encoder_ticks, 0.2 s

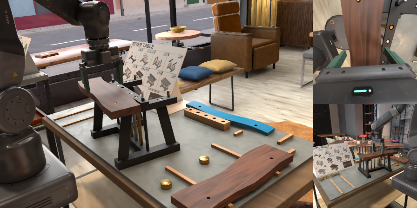R joints -22 13 110 0 57 115, 384 64 243, 0 0 -100, 100 -5 0, 110. Torso joints 492. Base. Camera -71 -845 532, 55 76 -35, 79 -61 -8
1794,2194,3297,2051,2701,3356,110,492,0,0,2048

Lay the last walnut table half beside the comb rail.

1838,2175,3272,2050,2747,3325,110,492,0,0,2048
